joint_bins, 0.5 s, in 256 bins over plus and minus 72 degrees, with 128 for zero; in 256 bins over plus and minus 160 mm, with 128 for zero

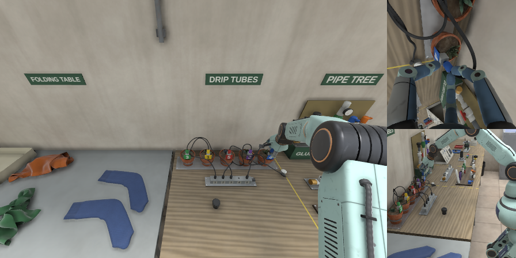R joints 20 38 80 0 22 5, 668 -251 987, 51 -22 -83, 77 -33 55, 18, tips 0 -34 147, 8 4 145, -8 3 146. Torso joints 282. Base. Camera 60 210 1550, 82 0 -57, 0 -100 0

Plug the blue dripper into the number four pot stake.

128 151 73 127 195 141 6 128 128 128 128 128 128 128 128 128 128 128 128 128
